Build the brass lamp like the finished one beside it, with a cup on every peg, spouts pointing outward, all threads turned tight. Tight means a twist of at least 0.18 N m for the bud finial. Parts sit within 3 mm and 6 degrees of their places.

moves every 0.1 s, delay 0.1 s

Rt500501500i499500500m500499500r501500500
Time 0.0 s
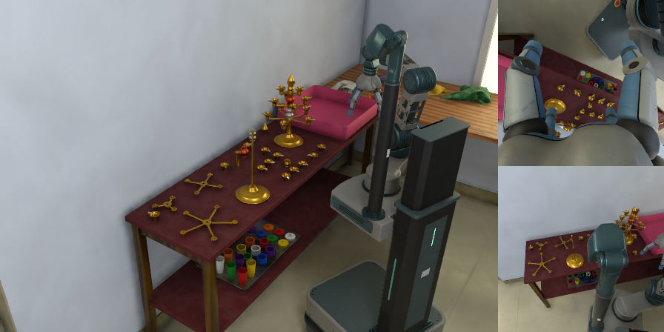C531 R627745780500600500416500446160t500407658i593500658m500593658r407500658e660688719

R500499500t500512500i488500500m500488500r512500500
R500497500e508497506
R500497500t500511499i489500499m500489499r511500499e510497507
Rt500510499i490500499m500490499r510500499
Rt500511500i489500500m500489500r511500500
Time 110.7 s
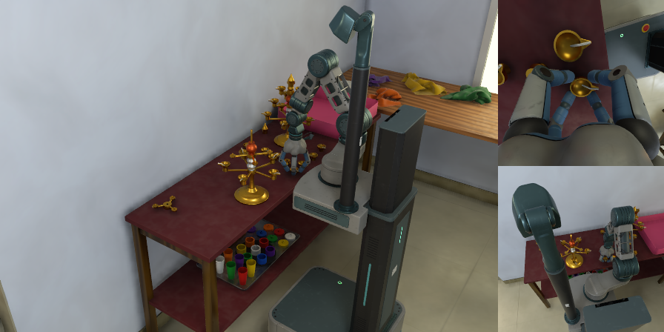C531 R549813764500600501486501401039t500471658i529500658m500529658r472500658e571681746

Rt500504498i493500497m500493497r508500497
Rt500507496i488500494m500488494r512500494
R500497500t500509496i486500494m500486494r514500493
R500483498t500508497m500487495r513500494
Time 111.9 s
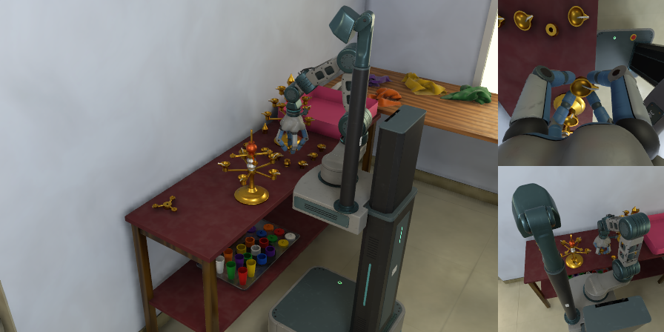C531 R544778752499600501511501401035t500473657i528500657m500527657r474500657e596668725

R468459465500465500500
R462466463499466499500
R459474461499468499500
R466486463500474500500
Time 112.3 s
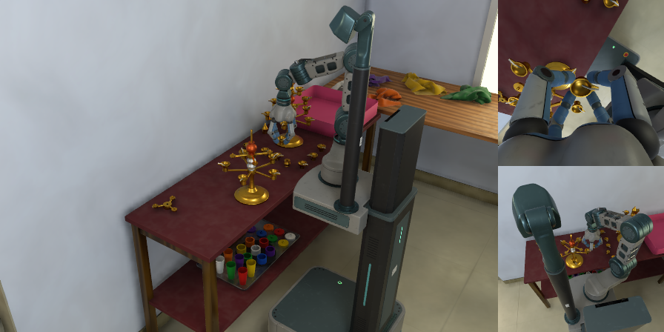C531 R532760738499600501558502418035t500473657i528500657m500527657r474500657e597668724

R477496468500481500500
R489500481499490500500
hold
hold
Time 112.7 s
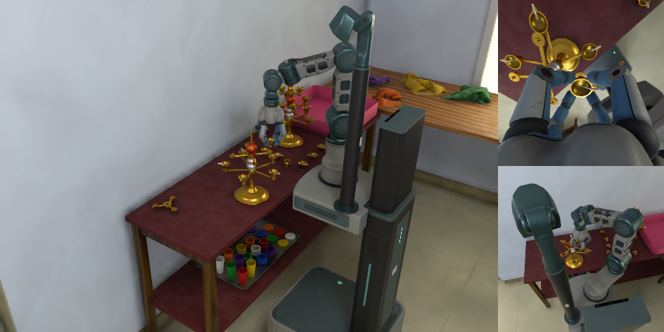C531 R519755723499600501582501443035t500473657i528500657m500527657r474500657e589668726

hold
hold
hold
hold
R500506500501499500500
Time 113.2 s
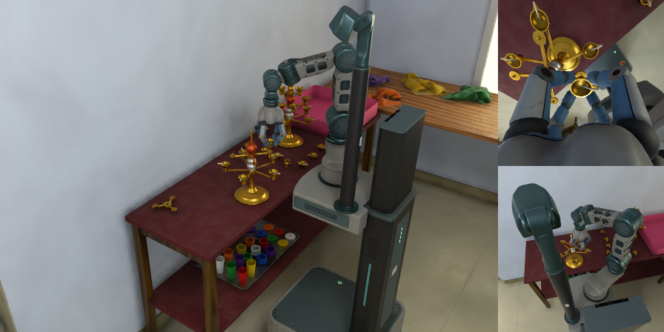C531 R519755724499600500582501443035t500473657i528500657m500527657r474500657e589668726

R501511500501498499500
R500511500501498499500
R500508500
R500507500
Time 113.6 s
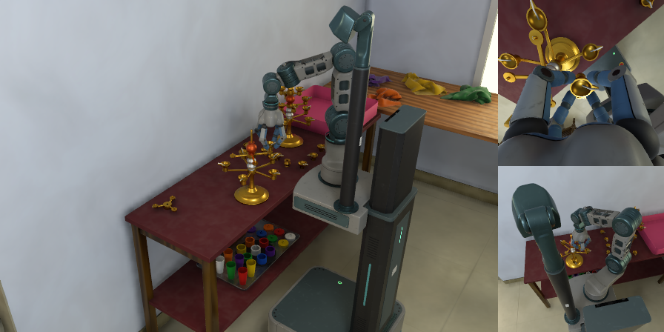C531 R519758724500600501583501445035t500473657i528500657m500527657r474500657e587668726

R499506500
R499504500
hold
R500500500
